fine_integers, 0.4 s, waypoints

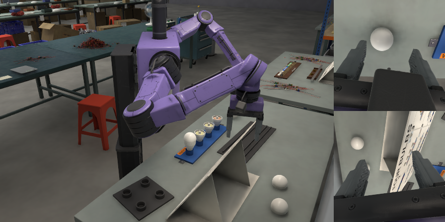R 311 -472 317, 0 0 -100, -96 27 0, 75. L 485 244 110, -1 -1 -100, -70 -72 1, 76. Base. Camera 62 -1239 770, 1 90 -43, 100 -2 -1
31121,-47162,31702,-18938,25061,-9,7467,48541,24435,11008,29028,-11825,-40,7609,0,0,0

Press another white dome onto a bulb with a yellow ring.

31129,-47192,31682,-19072,24938,-59,7467,48059,26915,9238,29051,-11861,45,7609,68,0,7
